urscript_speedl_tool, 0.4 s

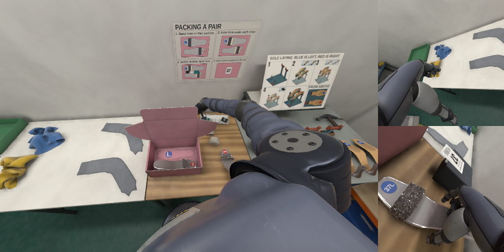R -3 728 571, -1 100 7, -100 0 -6, 55, tips 15 -1 125, 15 94 126, 6 43 74, -10 40 66, -22 39 59. L -562 283 -30, 0 100 0, 56 0 -83, 96, tips 15 12 123, 21 -106 124, 4 -106 125, -13 -107 122, -28 -104 102. Base. Head -34 53. Camera 764, 0 80 60, 100 0 0

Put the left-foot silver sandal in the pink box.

speedl(in_tool([0.000, 0.001, 0.001, 0.00, 0.00, 0.00]), a=5) # right
rq_move(149) # right
set_thumb([0.000, 0.026, 0.000]) # right
set_index([0.000, -0.024, 0.000]) # right
set_middle([0.000, 0.000, 0.000]) # right
set_ring([0.000, 0.000, 0.000]) # right
set_little([0.000, 0.000, 0.000]) # right
speedl(in_tool([0.000, 0.000, 0.000, 0.00, 0.00, 0.00]), a=5) # left
rq_move(0) # left
set_thumb([0.000, 0.000, 0.000]) # left
set_index([0.000, 0.000, 0.000]) # left
set_middle([0.000, 0.000, 0.000]) # left
set_ring([0.000, 0.000, 0.000]) # left
set_little([0.000, 0.000, 0.000]) # left
set_base([0.000, 0.000, 0.000])
set_head([0.00, 0.00])
